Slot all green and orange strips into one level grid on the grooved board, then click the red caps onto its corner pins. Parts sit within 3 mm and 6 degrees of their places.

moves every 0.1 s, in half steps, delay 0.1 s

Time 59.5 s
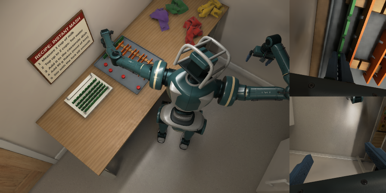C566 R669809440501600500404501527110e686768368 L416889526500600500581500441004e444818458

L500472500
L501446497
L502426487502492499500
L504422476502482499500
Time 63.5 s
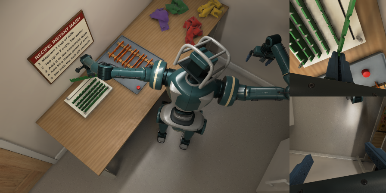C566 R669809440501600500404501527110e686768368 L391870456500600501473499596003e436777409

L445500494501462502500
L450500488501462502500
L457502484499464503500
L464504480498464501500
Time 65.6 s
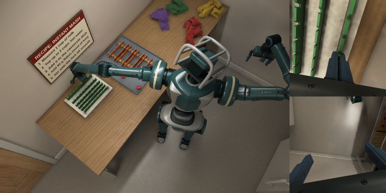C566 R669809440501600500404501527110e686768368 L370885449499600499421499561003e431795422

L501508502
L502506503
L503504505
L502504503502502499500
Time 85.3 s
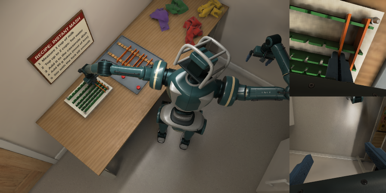C566 R669809440501600500404501527110e686768368 L391887447500600501562499579003e435780415

L500502500502500499511
hold
hold
hold
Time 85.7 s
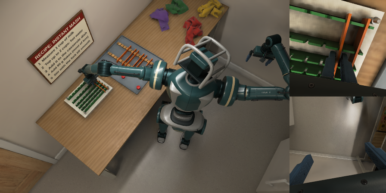C566 R669809440501600500404501527110e686768368 L391887447501600502562498579014e434780415

L500486500
L501462502
L511448514500508500503
L528452537500522500500
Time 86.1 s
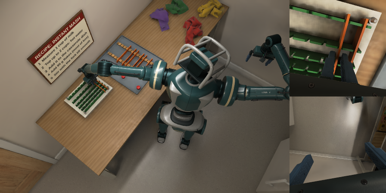C566 R669809441501600500404501527110e686768368 L391884447501600502562498579014e435778414

L541470555500532500500
L545488561500534500500
L548498562500536500500
L548500562500536500500
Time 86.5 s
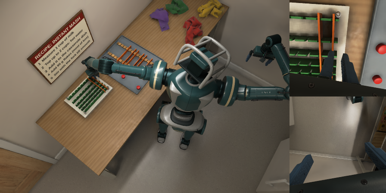C566 R669809440501600500404501527110e686768368 L399876457500600501576499565017e437772415

L548500562500536500500e496508517
L548502562500536500500
L546502563502536499500
L548502562502536499500
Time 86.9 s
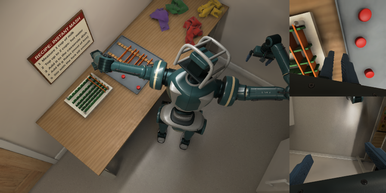C566 R669809440501600500404501527110e686768368 L409876471500600501591500541017e437774420

L547500560500536500500
L547500560500536500500
L548502562500536500500
L548502562500536500500
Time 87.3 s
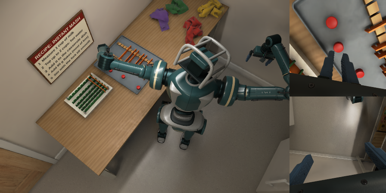C566 R669809440501600500404501527110e686768368 L419876484500600501599499515017e436777425

L546500563502536499500
L546500563502536499500
L548500562500536500500
L547502560501536502500
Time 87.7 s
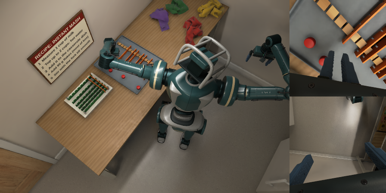C566 R669809440501600500404501527110e686768368 L430876498501600502599499488017e435785432

L547502560501536502500
L548502562500536500500
L546504563500536500500
L545510561500536500500
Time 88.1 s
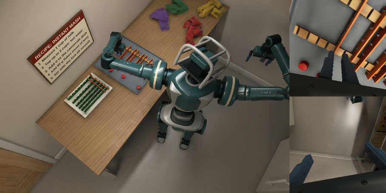C566 R669809440501600500404501527110e686768368 L440876511500600501592500461017e434797439

L539518551500530500500
L529528536502522499500
L518528522503512501500
hold
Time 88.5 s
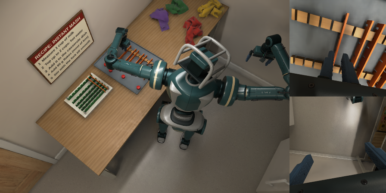C566 R669809441501600500404501527110e686768368 L448880522501600501581500442017e438812448

L501504502500500500500
hold
L500500500
L499510498
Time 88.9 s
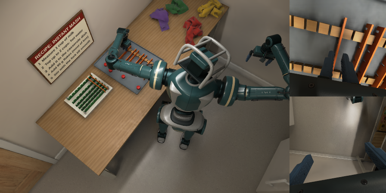C566 R669809440501600500404501527110e686768368 L449882523500600502580501441017e438814449

L494528494498500501500
L494540494
L498540497
L499528498
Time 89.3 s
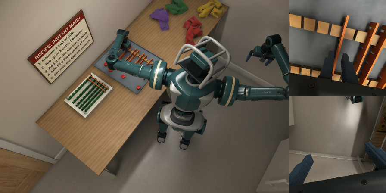C566 R669809440501600500404501527110e686768368 L448887522500600501580500441017e439815449

L500512500
hold
hold
L500500500500500500483
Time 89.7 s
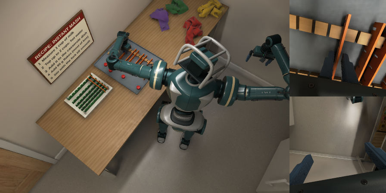C566 R669809440501600500404501527110e686768368 L448891522500600501580501441017e439817449

hold
hold
hold
hold
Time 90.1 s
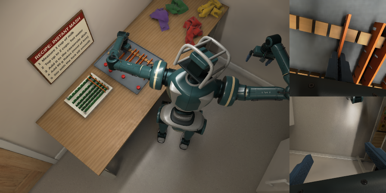C566 R669809440501600500404501527110e686768368 L448891522500600501580501441003e439817449

hold
L500486500
L500458500
L494432494500496500500
L483416480500488500500
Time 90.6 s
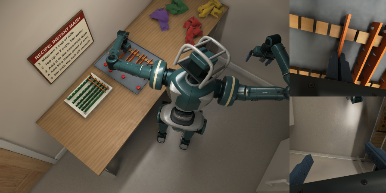C566 R669809441501600500404501527110e686768368 L448887522500600501580501441003e439815449

L470426460499478498500
L458454444499470498500
L450482435500464500500
L446494432500462500500e494424449
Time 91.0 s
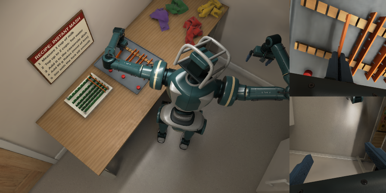C566 R669809440501600500404501527110e686768368 L442873514500600501588500453003e435800441

L445498430499462498500e499436453
L445498430499462498500
L447500429498462501500
L448498431500462500500
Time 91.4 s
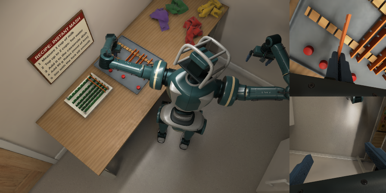C566 R669809440501600500404501527110e686768368 L430872499501600501598499480003e434785431

L448498431500462500500
L448498431500464500500
L448500431498464501500
L446500432498462501500
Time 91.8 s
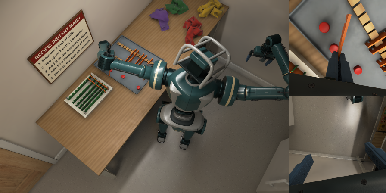C566 R669809440501600500404501527110e686768368 L418872482501600501599499512003e437774422

L447498434500462500500
L448498431500462500500e503490467
L448498431500462500500
L448500431498464501500
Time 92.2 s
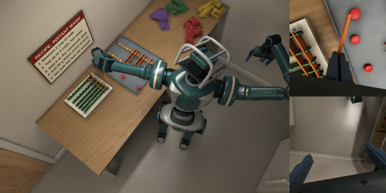C566 R669809440501600500404501527110e686768368 L408872470501600501593499536003e437772417

L446500432498464501500
L446498432500462500500
L449500433500462500500
L449504433500464500500
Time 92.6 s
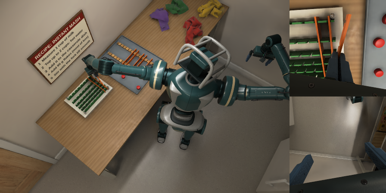C566 R669809441501600500404501527110e686768368 L396872455501600501579499561003e438771412

L455514443498470501500
L468526459498478501500
L483526476500486500500
hold
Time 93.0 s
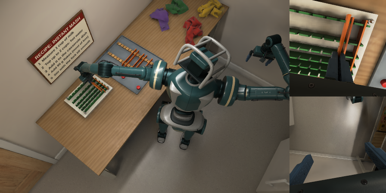C566 R669809440501600500404501527110e686768368 L386876442501600501563499578003e436775410

L499502498
hold
hold
L500510500
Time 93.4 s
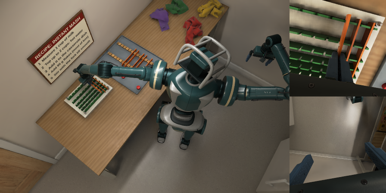C566 R669809440501600500404501527110e686768368 L386877441500600501562499579003e436776410

L502518499498500501500
L500520500
L500516500
L500518500
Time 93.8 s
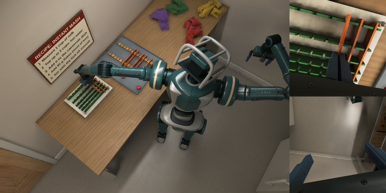C566 R669809440501600500404501527110e686768368 L386880441500600501562499579003e436777411

L500520500
L500520500
L500516500
L500518500
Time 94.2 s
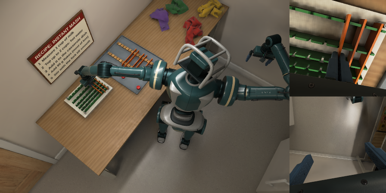C566 R669809440501600500404501527110e686768368 L386884441500600501561499579003e435780412

L500520500
hold
L500504500e499506494
L500502500
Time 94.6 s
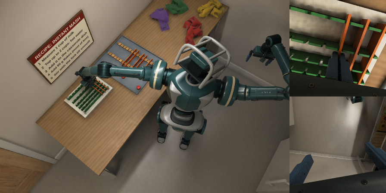C566 R669809440501600500404501527110e686768368 L386887441500600501561499579003e434782413

hold
L500502500500500500511
hold
hold
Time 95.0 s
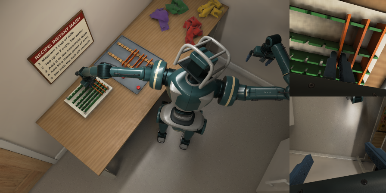C566 R669809440501600500404501527110e686768368 L386887441500600501562499579013e434782412

hold
L500494500
L500474500
L505452504500504500503
L524448523500514500500
